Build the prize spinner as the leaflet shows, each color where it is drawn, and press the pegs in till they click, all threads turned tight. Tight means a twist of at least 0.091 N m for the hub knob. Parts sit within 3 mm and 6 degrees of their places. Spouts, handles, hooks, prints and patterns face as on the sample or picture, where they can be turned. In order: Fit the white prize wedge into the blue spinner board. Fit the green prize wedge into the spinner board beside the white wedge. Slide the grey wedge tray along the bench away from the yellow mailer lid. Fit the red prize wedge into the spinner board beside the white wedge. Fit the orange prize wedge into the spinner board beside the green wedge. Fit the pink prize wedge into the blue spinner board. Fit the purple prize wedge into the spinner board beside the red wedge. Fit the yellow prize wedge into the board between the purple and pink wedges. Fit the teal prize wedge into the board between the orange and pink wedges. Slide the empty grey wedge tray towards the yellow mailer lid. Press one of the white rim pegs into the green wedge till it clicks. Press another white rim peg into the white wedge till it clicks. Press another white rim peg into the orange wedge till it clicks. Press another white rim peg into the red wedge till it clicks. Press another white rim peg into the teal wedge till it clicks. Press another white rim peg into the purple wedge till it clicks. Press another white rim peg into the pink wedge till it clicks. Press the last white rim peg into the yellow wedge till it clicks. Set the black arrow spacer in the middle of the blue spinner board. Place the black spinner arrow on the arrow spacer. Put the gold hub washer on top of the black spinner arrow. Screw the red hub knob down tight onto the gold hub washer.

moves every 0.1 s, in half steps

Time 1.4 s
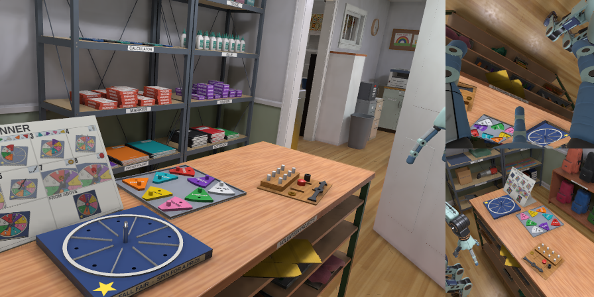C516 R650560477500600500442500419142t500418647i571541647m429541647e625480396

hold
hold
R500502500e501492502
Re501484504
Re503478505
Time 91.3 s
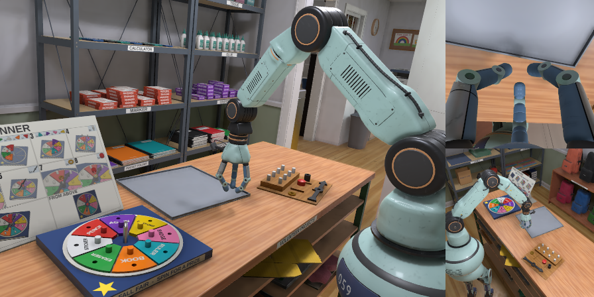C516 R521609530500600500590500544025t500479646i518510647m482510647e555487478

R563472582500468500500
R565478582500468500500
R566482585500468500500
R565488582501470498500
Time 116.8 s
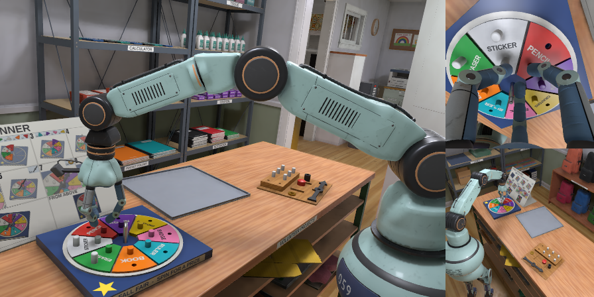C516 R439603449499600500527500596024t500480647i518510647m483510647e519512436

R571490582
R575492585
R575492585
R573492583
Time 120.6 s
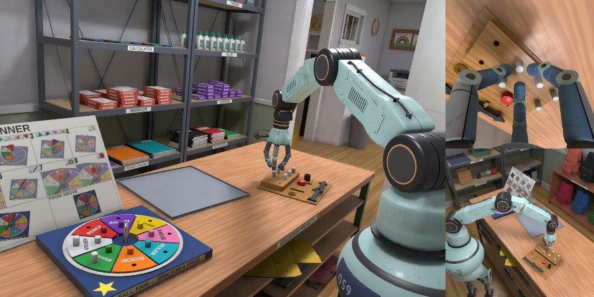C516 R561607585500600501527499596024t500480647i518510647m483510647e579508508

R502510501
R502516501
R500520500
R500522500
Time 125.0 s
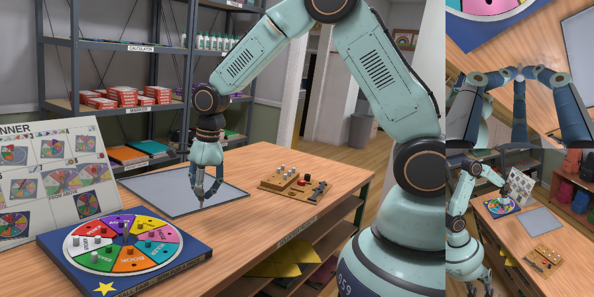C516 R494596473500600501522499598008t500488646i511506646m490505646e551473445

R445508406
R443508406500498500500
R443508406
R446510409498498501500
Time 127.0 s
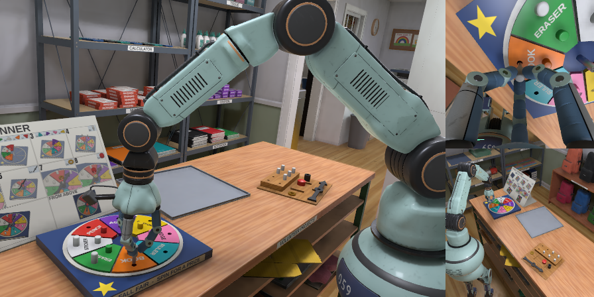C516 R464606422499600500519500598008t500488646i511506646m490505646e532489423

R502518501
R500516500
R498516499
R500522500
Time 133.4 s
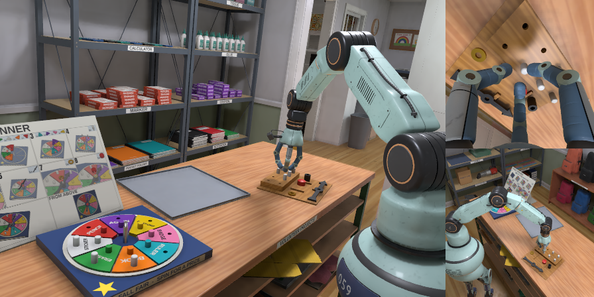C516 R571605578496600500519500598024t500479647i518510646m482510646e584497503

R515514521
R504508507
hold
hold
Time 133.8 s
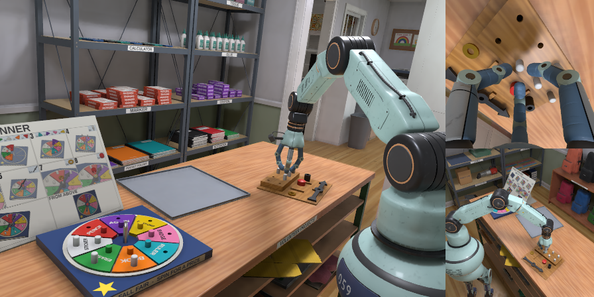C516 R572606579496600501519500598024t500479647i518510646m482510646e585500505

hold
R500504500
R498508499
R498514499
R498520499
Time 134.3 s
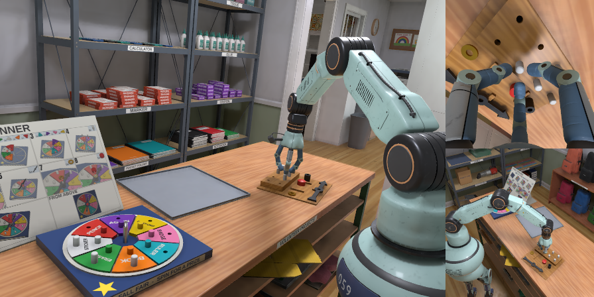C516 R572608579496600501519500598024t500479647i518510646m482510646e585500506

R500522500
R500522500t500505500i496498500m504498500
R500516500
R500510500t500505500m504498500
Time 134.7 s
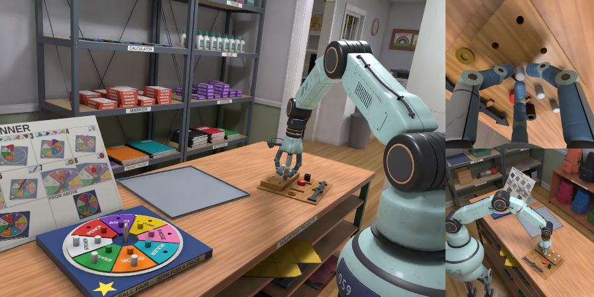C516 R572612579496600501519500598019t500483647i516509646m485509647e584503507

Rt500505500i496498500m504498500
Rt500505500i496498500m504498500
Rt500505500m504497500
Rt500501500i499500500m501499500
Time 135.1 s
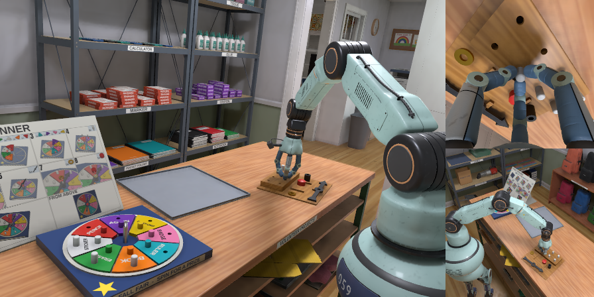C516 R572613579496600501519500598011t500487647i513507647m488507647e584503507

Rt500506497i492496496m508495496
Rt500511493i485491491m515491490
Rt500515491i481489487m519489487
hold
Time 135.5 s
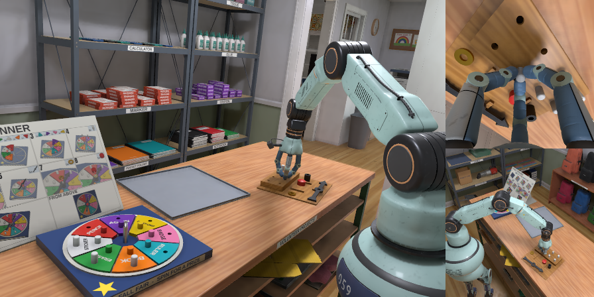C516 R572613579496600501519500598008t500489646i512506646m489506646e584503507

R500496500t500513493i482490489
R500490500
R500480500
R500470500
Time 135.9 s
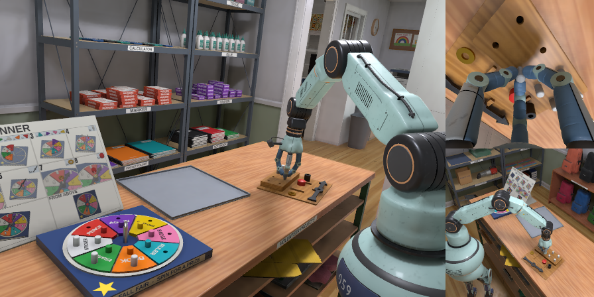C516 R572611579496600501519500598008t500489646i511506646m489506646e585502506

R493464494
R482464484
R462468468
R442474451
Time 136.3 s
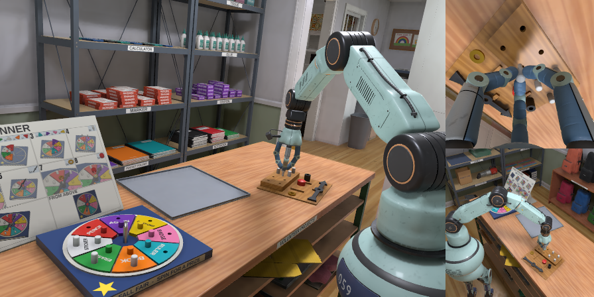C516 R568603576496600501519500598008t500489646i511506646m489506646e583496502

R427480438
R422484435
R420486432
R419488430
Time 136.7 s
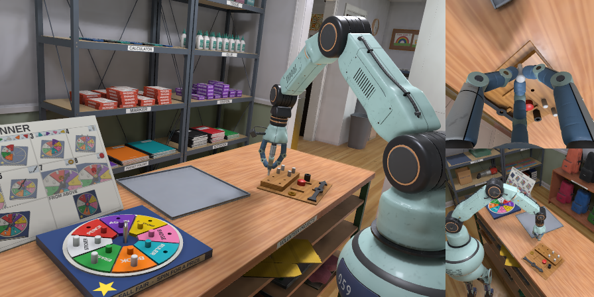C516 R551599562496600501519499598008t500489646i511506646m489506646e574488493

R419488430
R417488429
R419490430
R419492430
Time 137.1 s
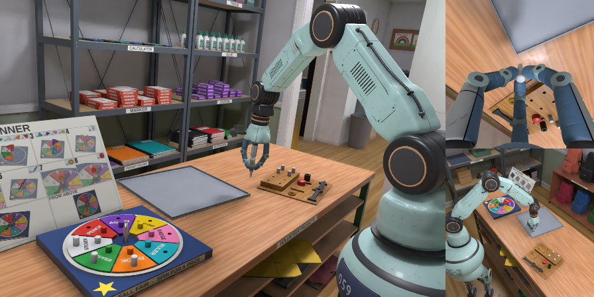C516 R533597546496600501519499598008t500489646i511506646m489506646e566483483

R419492430
R417494427
R419496430
R417496429
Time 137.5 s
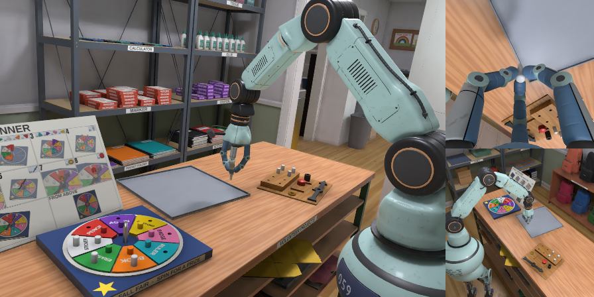C516 R515596531496600502519499598008t500489646i511506646m489506646e558481474

R417496429
R417498429
R419500430
R419500430
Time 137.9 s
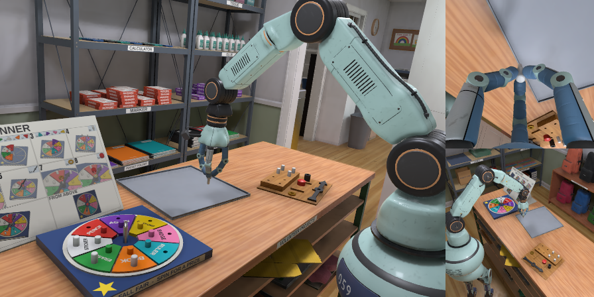C516 R497595516496600501519499598008t500489646i511506646m489506646e551482466

R419500430
R418502432
R417504429
R417504429
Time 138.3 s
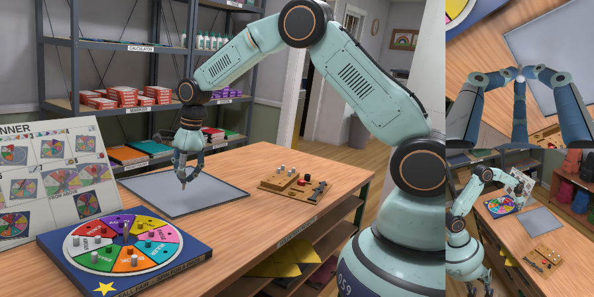C516 R479596501496600501519499598008t500489646i511506646m489506646e542486460

R417504427498500499500
R417508427
R419508430
R417508429
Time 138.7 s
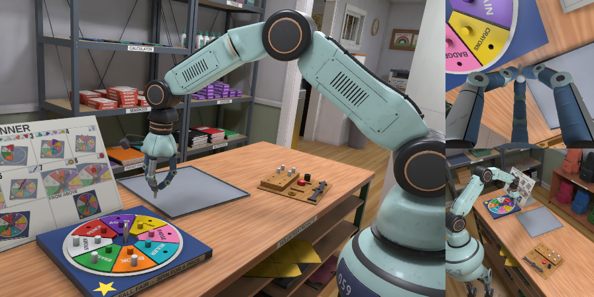C516 R461597485497600501519500598008t500489646i511506646m489506646e533494453

R420510432
R419512430
R419512430
R419514430
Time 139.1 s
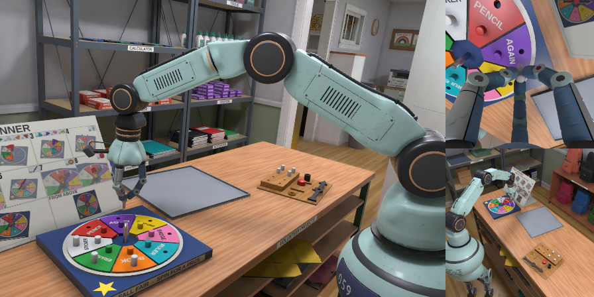C516 R444599470497600501519500598008t500489646i511506646m489506646e524506447

R424516433
R434520442
R452518458
R471516477
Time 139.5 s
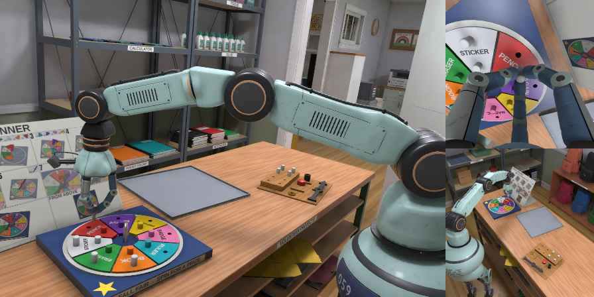C516 R430603458497600501519500598008t500489646i511506646m489506646e516526441

R486512490
hold
hold
R500498500
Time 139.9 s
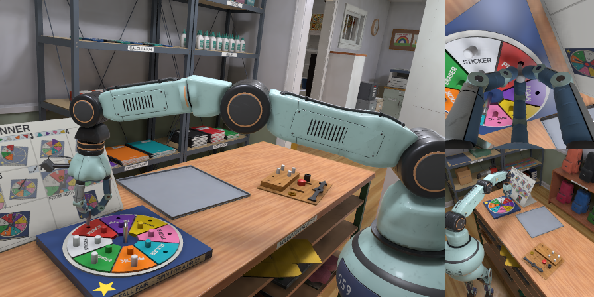C516 R428605456496600501519500598008t500489646i511506646m489506646e515530441

hold
R500502500
R499504502i482491488m518491488
R499508502502500499500
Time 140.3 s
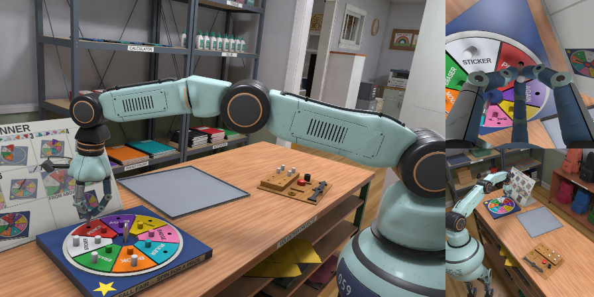C516 R428605456496600501519500598008t500489646i511506646m489506646e515530441

R499512502
R500516500
R500516500
R500516500
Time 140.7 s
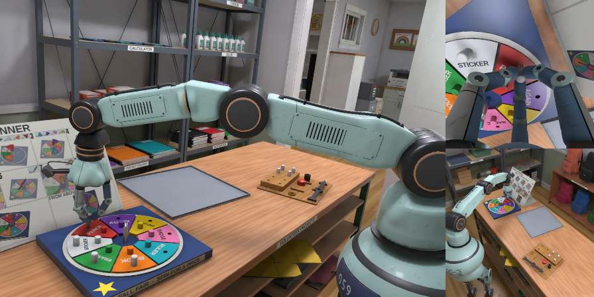C516 R428608457497600502519499598008t500489646i511506645m489507646e514532441

R500518500
R500524500
R500530500
R498528501
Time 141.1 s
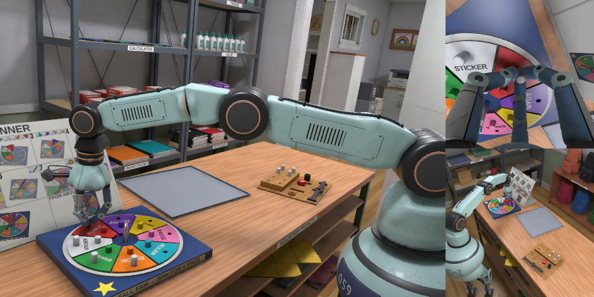C516 R428610457496600502519499598008t500489645i511506645m490507645e514533441

R500532500
R500532500i483490490m517489490
R502532501
R502526501
